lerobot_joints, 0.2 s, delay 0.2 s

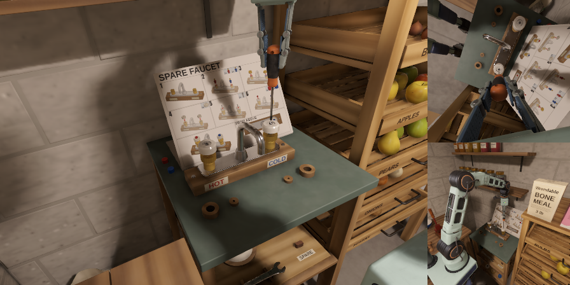R joints -2 21 -6 90 2 69 -133, 530 -30 309, 1 -1 -100, 79 62 0, 31. Torso joints 402. Base. Camera 24 357 474, 78 -32 -54, -43 -90 -8
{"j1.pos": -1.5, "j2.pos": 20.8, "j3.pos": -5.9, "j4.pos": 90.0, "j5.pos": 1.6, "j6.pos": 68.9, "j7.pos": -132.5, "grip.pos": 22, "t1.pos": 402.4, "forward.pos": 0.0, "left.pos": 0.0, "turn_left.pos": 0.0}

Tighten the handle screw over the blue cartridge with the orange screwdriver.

{"j1.pos": -2.5, "j2.pos": 21.4, "j3.pos": -7.1, "j4.pos": 90.8, "j5.pos": 2.1, "j6.pos": 67.6, "j7.pos": -125.8, "grip.pos": 0, "t1.pos": 402.5, "forward.pos": -0.1, "left.pos": -0.1, "turn_left.pos": 0.0}
